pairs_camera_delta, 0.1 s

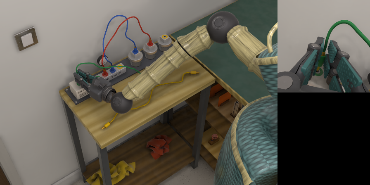R -246 -65 1742, -77 -46 44, 63 -62 47, 12. Camera 1389, -2 -65 -76

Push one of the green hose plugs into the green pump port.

position x=+0 y=+3 z=+4 grip=-11
